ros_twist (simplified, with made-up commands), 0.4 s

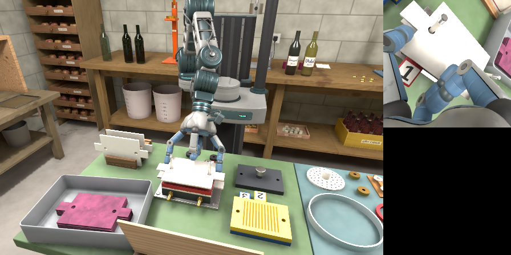R 560 -41 76, 61 -1 -79, -2 -100 0, 138, tips 0 -77 157, -23 0 97, 0 79 157, 14 0 130. Base. Camera 1117 77 510, -86 -19 -48, -22 98 1

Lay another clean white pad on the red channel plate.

twist: {linear: {x: 0.001, y: 0.000, z: -0.022}, angular: {x: 0.00, y: 0.00, z: 0.00}}
gripper: {position: 0.123}
thumb: {thumb_x: 0.000, thumb_y: -0.009, thumb_z: 0.000}
index: {index_x: 0.000, index_y: 0.000, index_z: 0.000}
middle: {middle_x: 0.000, middle_y: 0.014, middle_z: -0.002}
ring: {ring_x: 0.000, ring_y: 0.000, ring_z: 0.000}
cmd_vel: {linear: {x: 0.000, y: 0.000}, angular: {z: 0.000}}
